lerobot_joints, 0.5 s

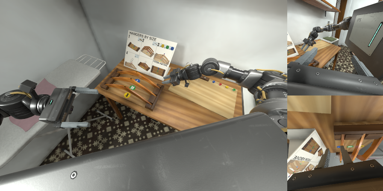R joints 53 62 -67 110 -40 -10 61, 547 -273 108, 46 53 -71, -84 53 -15, 34. L joints 35 63 -31 142 -35 31 -107, 299 131 347, -20 -97 -12, -98 21 -6, 110. Torso joints 783. Base. Camera 118 -16 645, 52 -12 -84, -22 -97 0
{"right_j1.pos": 52.8, "right_j2.pos": 61.6, "right_j3.pos": -67.0, "right_j4.pos": 110.0, "right_j5.pos": -40.2, "right_j6.pos": -10.2, "right_j7.pos": 60.5, "right_grip.pos": 30, "left_j1.pos": 35.0, "left_j2.pos": 62.9, "left_j3.pos": -31.2, "left_j4.pos": 142.2, "left_j5.pos": -34.9, "left_j6.pos": 31.3, "left_j7.pos": -107.4, "left_grip.pos": 100, "t1.pos": 782.7, "forward.pos": 0.0, "left.pos": 0.0, "turn_left.pos": 0.0}

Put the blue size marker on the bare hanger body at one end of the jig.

{"right_j1.pos": 59.6, "right_j2.pos": 65.2, "right_j3.pos": -69.5, "right_j4.pos": 106.4, "right_j5.pos": -54.9, "right_j6.pos": -10.3, "right_j7.pos": 46.0, "right_grip.pos": 30, "left_j1.pos": 35.0, "left_j2.pos": 62.9, "left_j3.pos": -31.2, "left_j4.pos": 142.3, "left_j5.pos": -34.9, "left_j6.pos": 31.3, "left_j7.pos": -107.3, "left_grip.pos": 100, "t1.pos": 782.8, "forward.pos": 0.0, "left.pos": 0.0, "turn_left.pos": 0.0}
